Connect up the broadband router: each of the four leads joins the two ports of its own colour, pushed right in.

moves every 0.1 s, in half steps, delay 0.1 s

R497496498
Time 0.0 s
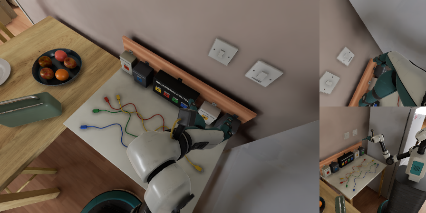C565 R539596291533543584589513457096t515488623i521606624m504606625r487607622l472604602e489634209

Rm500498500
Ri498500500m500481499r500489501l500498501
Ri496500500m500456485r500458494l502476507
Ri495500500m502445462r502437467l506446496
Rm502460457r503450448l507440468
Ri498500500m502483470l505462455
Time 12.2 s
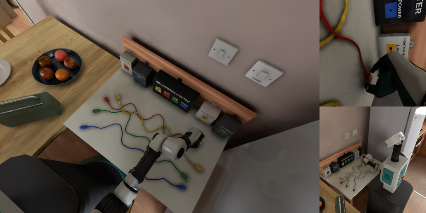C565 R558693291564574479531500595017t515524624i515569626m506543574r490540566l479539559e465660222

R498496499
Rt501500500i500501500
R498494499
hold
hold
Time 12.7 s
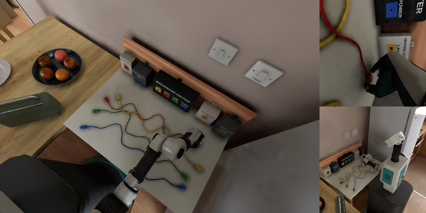C565 R558694291564574479531500595017t515524624i515569625m506543574r490540566l479539559e465660222

hold
Rt500504500i500495500
hold
Rt500504500i500495500
Rt500504500i500495500
Ri500495500
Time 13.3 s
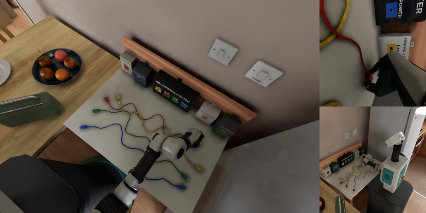C565 R558694291564574479531500595010t515529624i515563626m506543574r490540566l479539559e465661222

Rt500503500i501495500
Rt500503500i501495500
Rt500504500i501495500
Rt500502500i500497499r500500499
Rt501506498i501493497m500500498r500500498l500500499
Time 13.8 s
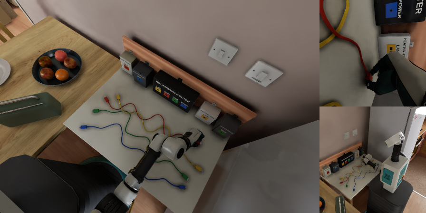C565 R558693291564574479531500595005t515531625i516559626m506543574r490540566l479539559e465660222

Rt501509497i501491496m500500497r500500497l500500497
Rt500505498i500495498m500500497r500500497
Rm500500497r500500497l500500497
Rm500500497r500500497
Ri501496499m500500497r500500497l500501498
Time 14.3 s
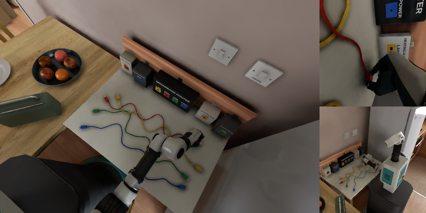C565 R558694291564574479531500595005t515531624i516558625m506544571r490540562l479539556e465661222

hold
Rm500500497r500501498l500501499
hold
hold
R492472502500496500500
R483446506500492500500
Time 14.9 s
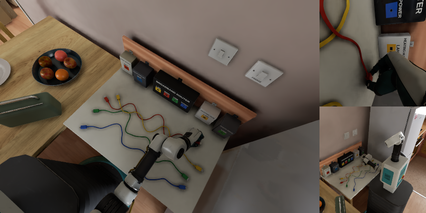C565 R558693291564574479531500595005t515531624i516558625m506544566r490541559l478541554e465661222

R467428513500480500500
R451430520500468500500
R438436531500458500500
R429444540500456500500t501506499i500494498m500500499r499501499l500500499
R422454547500456500500t502508498i501493497m500501498
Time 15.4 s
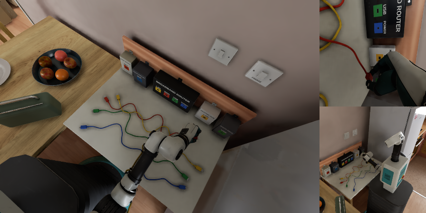C565 R549679296567574494509500600005t515531624i516558625m506544566r490541559l478541554e462662221

R416464553500456500500t502509498i501491497r500501498l500501498
R415474559500456500500t501510497i501491497m500501498r500501498
R417482563500458500500t501512497i502490497
R421490568502458501500i502489496r500501499l500500499
R426498568499456502500t501510497i502490497m500500499
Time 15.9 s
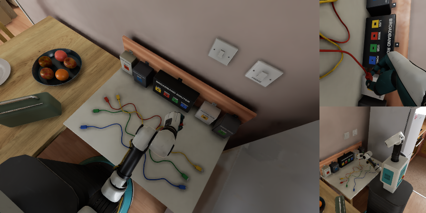C565 R531673309566574515477500597005t516532624i516558625m506545564r490542557l478542552e455662226

R435506569499456502500t501511497i501488496
R441512570500456500500
R451518569502456501500
R461520568502458501500
R473522563500458500500
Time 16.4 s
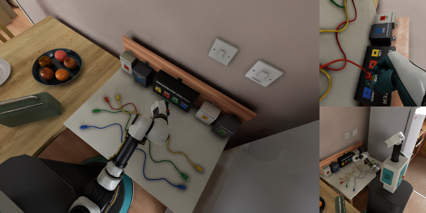C565 R516675326556574537445500583004t515532624i516558625m506545563r490543556l478542551e453659235

R483522557500458500500
R494518547500462500500
R501516538502470501500
R505512531502480501500
R507510527500488500500t501508498i501493498
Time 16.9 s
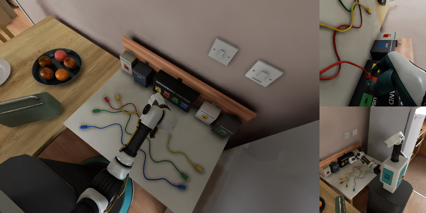C565 R512681341541574553420500561005t515532624i516558625m506545563r490543556l478542551e463651244

Rt501504499i501496499
R500498507500498500500m500499501r500500501l501500501
R497496501m500499502
Rm500499502r500499502l501499502
hold
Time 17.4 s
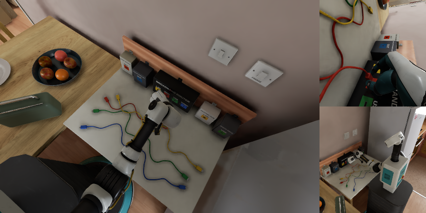C565 R514682344539574555418500557005t515532624i516559625m506544565r490543558l479541552e465649246

hold
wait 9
R501496503499502502500
R505494507
R506494510497502501500
R506496510
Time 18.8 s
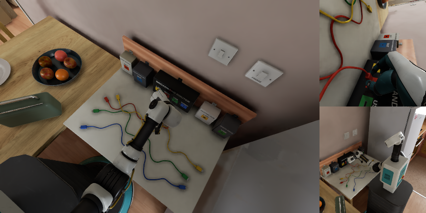C565 R515682345538575554419500558005t515532624i516559625m506544565r490542558l479541553e466647247

R503496511
R506496510
R507496508
R507496508
R508496509t500506498m500500501
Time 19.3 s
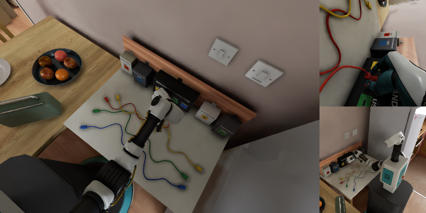C565 R516682347538575553419500558005t516532624i516558625m506544565r490542558l479541553e468645249

R507496508t500507498i500494498
R497496498t500509497i500492497m500501499r500501499l500501499
Rt500508498i501491497m500501498r500501498
Rm500501498l500501498
hold
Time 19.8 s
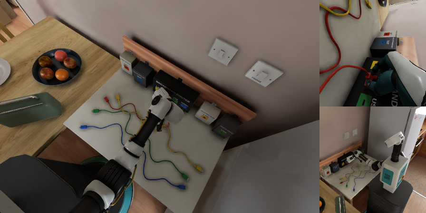C565 R516682347538575553419500558005t516532624i516558625m507545564r490543557l478542552e468645249

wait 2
R500496500i501492498
R502496501t501513496i502487496
R505496503t501515495i502485494
R508498507t502517494i503483493
R513496510t502520492i504480491m500500499r499500499
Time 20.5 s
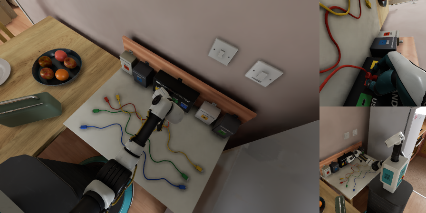C565 R516682347538575553419500558004t516533624i516558625m507545563r490543557l478542551e468644250

R516496512t502523491i504477490
R517496514t501526489i504473487
R519498515t500528487i502469484
R520498516t501532485i504467482
hold
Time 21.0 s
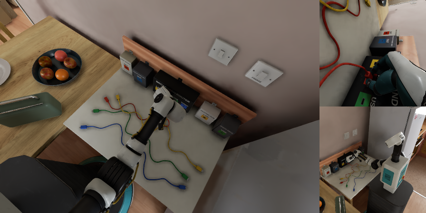C565 R518682349537576553418500558002t518535623i517558625m507545563r490543556l478542551e470641252

R509498505
R499496497
R497498498
R498498499501502498500
hold
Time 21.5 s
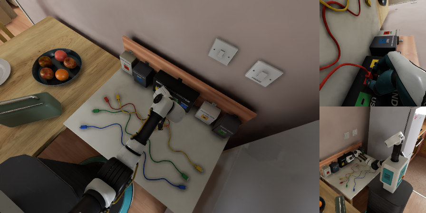C565 R517682349538575554419500558002t517534623i516558625m507545563r490543556l478542551e469643251

R500496500
hold
Rt502517494i503482493
R498496499t501500500i500500501
Rt500498500i499502500
Rt499496500i499503499
R497498501t499493500i499506499m500500502r500499502l500499501
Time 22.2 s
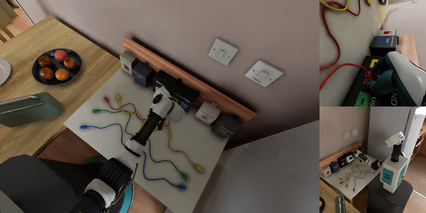C565 R517682348539575554419500559005t517533624i516561626m507545563r490543556l478542551e469643250

Ri499507499m500497504r501497503l501497503
Rt499497501i499505500m500499505r500498506l501498505
Rt499499501i499502500m500499507r500499504
Rm500500506r500500503l500500502
R498492496t499493500i500506500m500500502r500500502l500500502
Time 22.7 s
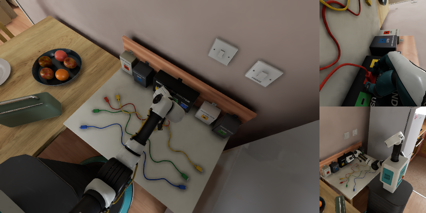C565 R517682349539575554419500559014t516526624i515568625m507543570r490540561l479539556e469643250

R497476485500502500500t500488500i500511500m500500502r500500502
R496456467500506500500m500500502r500500502
R496444440500518500500t500494500m499500503r500500502l501500502
R498444416500528500500r500500502
R504452394500534500500r500500502
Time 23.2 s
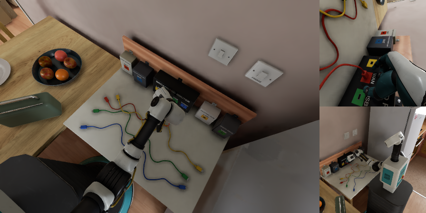C565 R517675341543575551423500564031t515515624i515579625m506543574r490540565l479539558e464651243

R509462385500534500500l500500501
R511474381500534500500
R514480381500532500500
R515486379498530499500
R517490378498528499500
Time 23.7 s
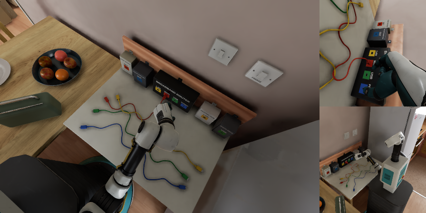C565 R520668316554575539442499581032t515514624i515579625m506543574r490540566l479539560e461661227

R517496378500528500500
R518500381500526500500
R519506379498528499500
R521508380498528499500
R520512382501528498500
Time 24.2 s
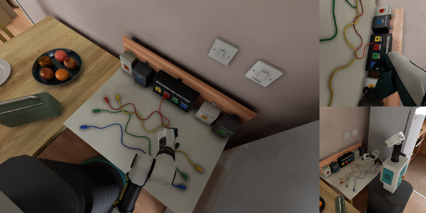C565 R526668284562575524464500593032t515514624i515579625m506543574r490540566l479539560e466663189

R523518381501528498500
R521524383498530499500
R523528388498534499500
R522536395500536500500
R521544404500538500500
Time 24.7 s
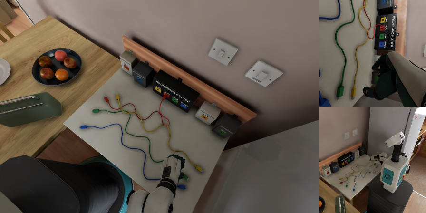C565 R532674255566574508488500599032t515514624i515579625m506543574r490540566l479539560e475643152

R518544425500536500500
R513540450500532500500
R507534472501524498500
R504530486498518499500
R502518497498510499500
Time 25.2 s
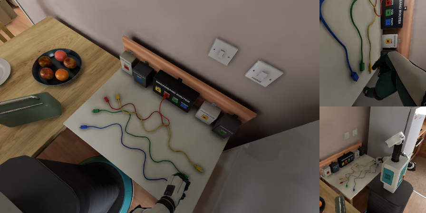C565 R535683240566574492512499599032t515514624i515579625m506543574r490540566l479539560e469643148

hold
R499500502
hold
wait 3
R500498504
hold
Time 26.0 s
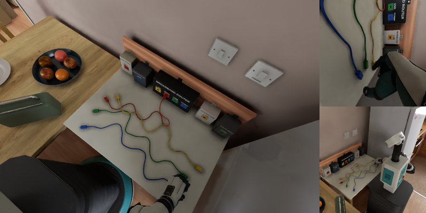C565 R535685239566574490515500599032t515514624i515579625m506543574r490540566l479539560e467645149

hold
hold
R498512503t500505500i500495500
R498524503
R498532503t500505500i500495500
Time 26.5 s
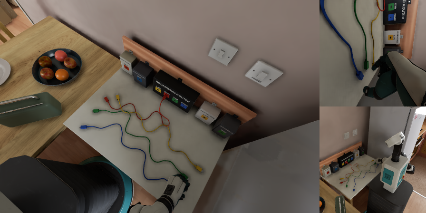C565 R535688240566574490516500599027t515518624i515576625m506543574r490540566l479539560e465648151

R499530502t500504500i500495500
R501526503t500504500
R501516503t500504500i500496500
R499506502t500504500i500496500
Rt500505500i500496500
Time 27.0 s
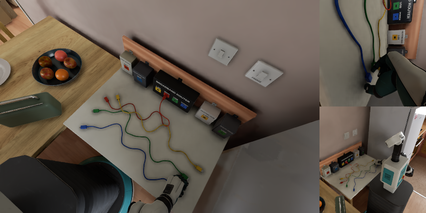C565 R535693240566574490515500599018t515523625i515570625m506543574r490540566l479539560e461651153

Rt500505500i500496500
R499498502t500505500i500496500
Rt500505500i500495500
Rt500505500i500495500
Rt500504500i500495500
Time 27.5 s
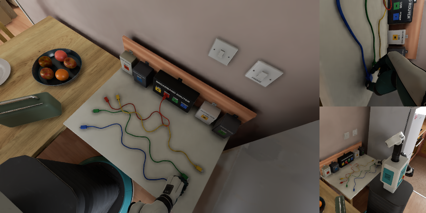C565 R535693240566574490515500599008t515531625i516564625m506543574r490540566l479539560e461651153

Rt500505500i500495500
Rt500505500i500495500
Rt500502499i500498499
Rt501506498i501493498m500500499r500500499l500500499
Rt501511496i502489496m501500497r500500497l501500497
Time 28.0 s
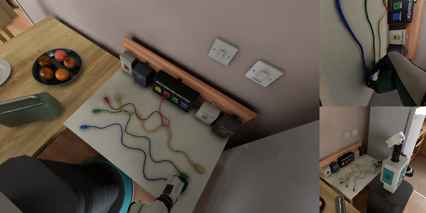C565 R535693240566574490515500599004t515533625i516561625m506543574r490540566l479539559e461651153

Rt501513496i502488496
R499486506t501514496i502487496m500500497r500500497l501501497
R497462510500496500500t501513496m500500497r500500497l501500497
R495440525500488500500m500500497r500500497l500500498
R491428543500474500500m500500497r500500497l500500498
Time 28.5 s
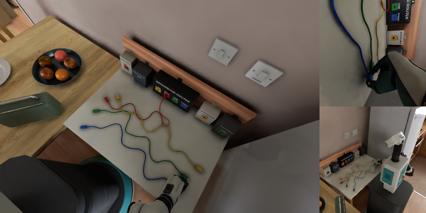C565 R535688241567574492512500599002t515534624i516560626m507543569r490540561l479539555e465648151

R487430566500466500500
R485436586500460500500m500500497r500501497l500501498
R485452598500462500500
R486462608500460500500m500500497l500501498
R488472613500462500500r499501499
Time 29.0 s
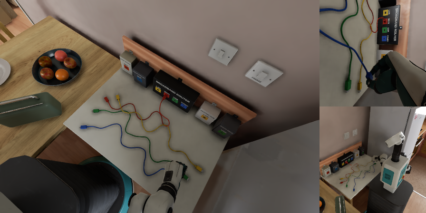C565 R532675261566574511483500599002t515534624i516560626m507544565r490541558l479540552e471653164

R491480615500462500500
R493488616500464500500m500501498r500501499l500501499
R496496615500464500500
R497502616500464500500
R500508616500464500500r500502499
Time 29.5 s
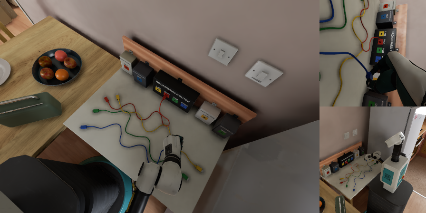C565 R531673289560574530455500589003t515534624i516560626m507545563r490542556l478542551e470662196

R506512614500464500500
R510518610500462500500
R515522606500462500500
R518524596502462501500
R518522580503464499500
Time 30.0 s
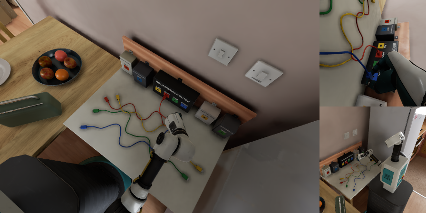C565 R533678314549574545432500573003t515534624i516560626m507545562r490543556l478542551e474658218

R518518561501468498500
R515514546501476498500
R512508535500486500500
R509504521
R503500511
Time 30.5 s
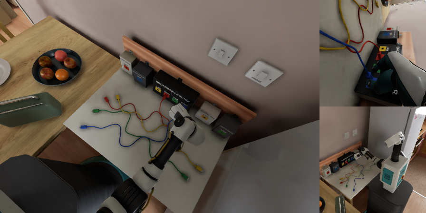C565 R537682328539574555418500558003t515534624i516560626m507545562r490543556l478542551e482647234

hold
R498496499
hold
hold
hold
R499496497
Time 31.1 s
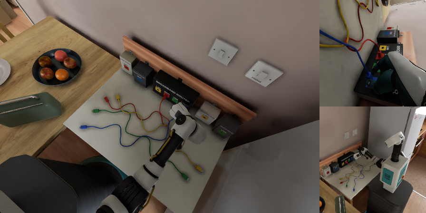C565 R537683328539574555418500558003t515534624i516560626m507545562r490543556l478542551e482645236

R498496496
R498496496
hold
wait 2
R499494502
R500494504
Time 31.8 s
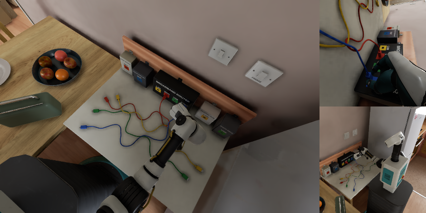C565 R537683328539574555418500558003t515534624i516560626m507545562r490543556l478542551e482645236

R502494508
R504496509500498500500
R504494509
R504494509
R504496509
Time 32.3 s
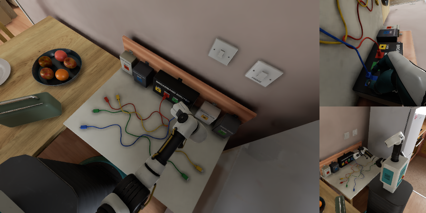C565 R539682330538574555418500557003t515534624i516560626m507545562r490543556l478542551e483643238

R506496510
R507494508
R497496498
hold
hold
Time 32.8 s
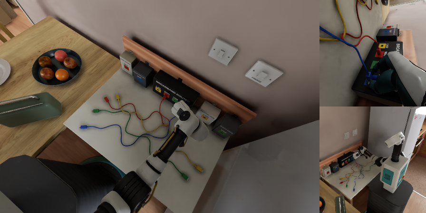C565 R539682331538574555418500557003t516535624i516560626m507545562r490543556l478542551e484642239

hold
R497496498
hold
Rt503521492i504478491m500500501r499499501l500500501
R501498498t504532485i506468483
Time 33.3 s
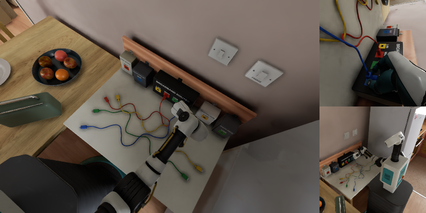C565 R539682331538574555418500557003t515535624i518560626m507545563r490543556l478542551e484642239

R504498500t505534483i505466481
R505498503t505535483i503466481
R509496508t507534483r500501499
R514496512m500500499
R517494514l501500499
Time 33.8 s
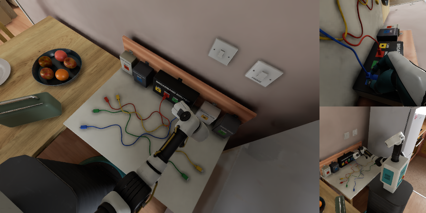C565 R540683331537575555418499557001t514536624i517559625m507545563r490543556l478542551e485641240

R519494518
R522496517t504534483
R520496516
R516498509
R503498502
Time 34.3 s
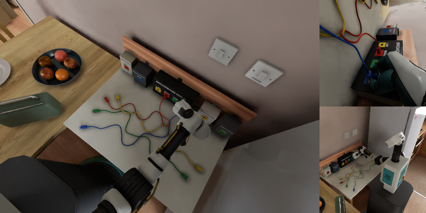C565 R541682332537575555417499556000t517537623i517561626m507545562r490543556l478542551e486637242

R498498499
R498498499
R500496500501502498500
hold
hold
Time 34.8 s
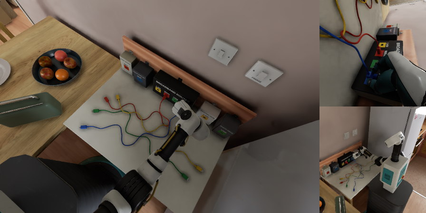C565 R540682332538574555418499557001t515537624i516560625m507545562r490543556l478542551e485640240

R500496500t503526489i504473488
R498496499t501509497i501490497
Rt500499500i499501500
Rt500497500i499503500
Rt500495500i500504500
Rt500491500i500507499m500499505r500498504l500499504
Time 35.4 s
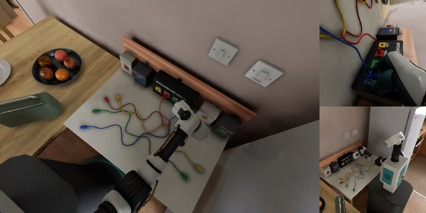C565 R540682332538574555418500557005t515534624i516564626m507545562r490543556l478542551e485640240

Rt500493500i499506499m500499506r500499503l500499503
Ri499502500m500500506r500498507l501498505
Rm500500506r500499504l500500503
Ri500498500m500500506r500500504l500500503
Rm500499503r500500502l500500502
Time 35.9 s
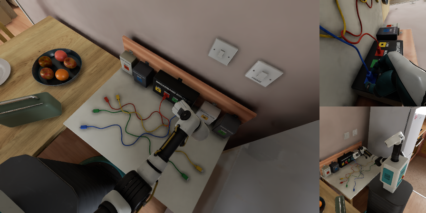C565 R540682332538574555418500557015t515526624i515569626m507543571r490541563l478540556e485640240

R496496500m499500502r500500502
Rr500500502l501500501
R496496500r500500502l501500501
Rr500499501
Rl500499501
hold
R496486495500502500500t500488500i500511500
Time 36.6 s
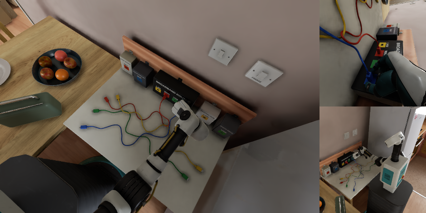C565 R540682332538574555418500557014t515526624i515568625m506543574r490540566l478539559e484641240

R493466489500508500500
R489452482501518498500i500509500
R486448473501530498500
R484454468502538497500
R486458464504542498500t500499501
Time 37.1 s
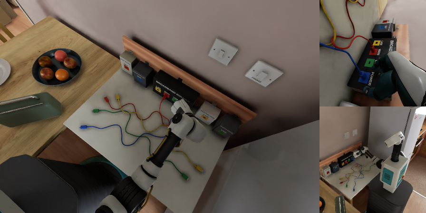C565 R539673327548573548429500570032t515515624i515579625m506543574r490540566l478539559e479649234

R486464460504544498500
R489470455502544497500
R490478453500544496500
R494482450500544496500
R495486449502544497500
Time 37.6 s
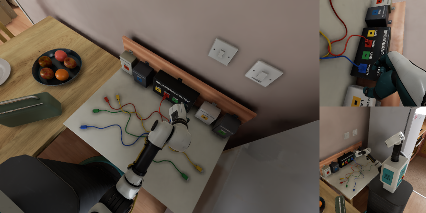C565 R537667316564571529458500591032t515514625i515579625m506543574r490540566l478539559e467658228

R496490447502544497500
R498496448500544496500
R501500450500542496500
R503504455499540497500
R504504461499536497500
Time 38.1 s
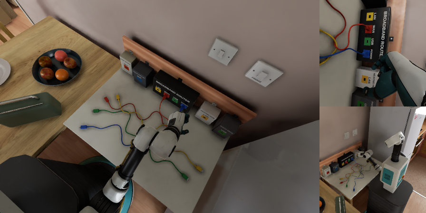C565 R538667303572569506492499600032t515514625i515579625m506543574r490540566l478539559e456662225

R506504469498528496500
R505504475499520497500
R503502483499512497500
hold
hold
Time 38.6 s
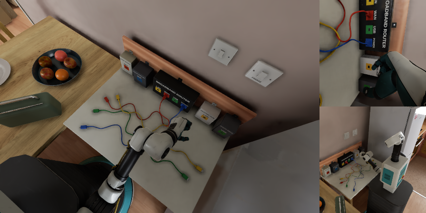C565 R540668297573568495507500600032t515514625i515579625m506543574r490540566l478539559e453663224

R498496499500500500500
hold
R498496499
B506496496
B513490490
B517486487
